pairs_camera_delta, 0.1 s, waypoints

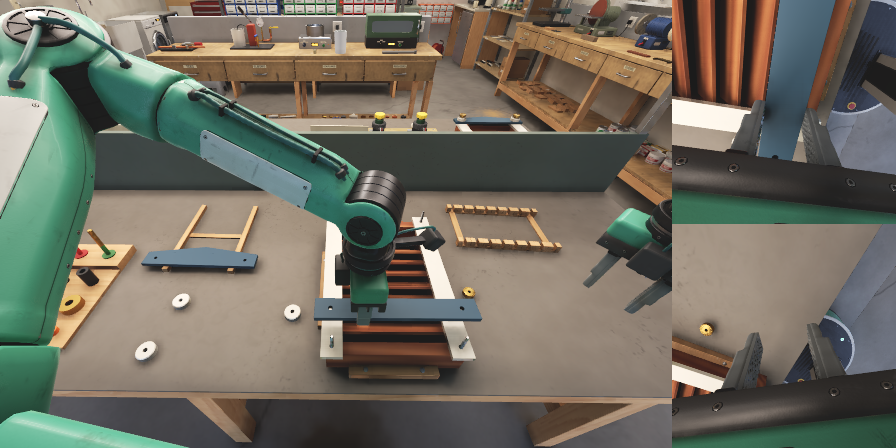R 424 103 426, 1 74 68, 57 55 -61, 45. L 44 137 466, 1 74 67, -1 67 -74, 37. Base. Head 10 42. Camera 543, 0 -74 -67

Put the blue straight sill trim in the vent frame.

R: position x=-1 y=+0 z=+0 rotation rx=+0.0 ry=-0.2 rz=+0.0 | L: position x=+0 y=+4 z=-4 rotation rx=-0.1 ry=+0.1 rz=-0.2 grip=-10 | base forward=+0 left=+1 turn_left=-0.1 | head pan=-0.4 tilt=+0.0
